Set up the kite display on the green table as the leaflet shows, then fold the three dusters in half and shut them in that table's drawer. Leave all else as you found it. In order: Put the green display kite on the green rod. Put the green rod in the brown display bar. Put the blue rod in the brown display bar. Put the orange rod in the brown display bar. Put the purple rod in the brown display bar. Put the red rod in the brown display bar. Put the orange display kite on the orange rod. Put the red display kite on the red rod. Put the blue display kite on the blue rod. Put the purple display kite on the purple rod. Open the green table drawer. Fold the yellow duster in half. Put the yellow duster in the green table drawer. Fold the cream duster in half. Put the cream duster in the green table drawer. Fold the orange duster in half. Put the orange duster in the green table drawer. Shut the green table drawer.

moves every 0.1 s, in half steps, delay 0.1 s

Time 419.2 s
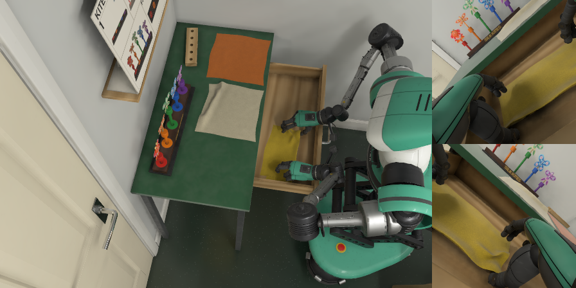C563 R573901469467594503406467506071t515504624i524590626m506589626r490540566l479539560e655826530 L564901420468594509591533475071t515496624i524410626m506410625r490460566l478461559e560823348

hold
R500496500501498497500 L500496500499500498500
R500496500
R500494500500500496500 L500496500498500496500
R498494501498500486500 L498496501495500487500
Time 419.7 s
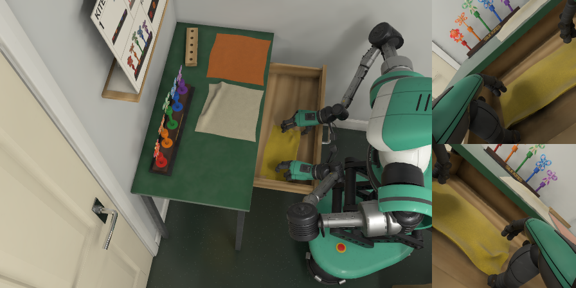C563 R573901469469595502405469505075t515502624i524592625m506592625r490540566l479539560e655825530 L564901420470595508591532475075t515498624i524408626m506408625r490460566l478461559e560823348

R496492502499500477500 L496494502493500477500e497478482
R496492500499500470500 L496492500493500473500
R496492500499500470500 L496490500492500471500
R496484500497500471500 L496486500492500471500
R494476500497500471500 L494478502492500471500e499470481
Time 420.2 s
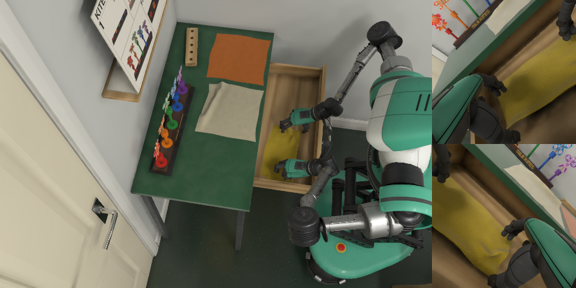C563 R573899469490600501401490505075t515502624i524592625m506592625r490540566l479539560e652824530 L564899420491600502596509474075t515498624i524408626m506408625r490460566l478461559e560818343

R494466500498500468500 L492466501490500471500
R492458501499500470500 L488456503491500473500
R484448509499500481500 L483448511495500483500
R477444518 L476444521499500492500
R472442527 L472442527500500500500e498466512
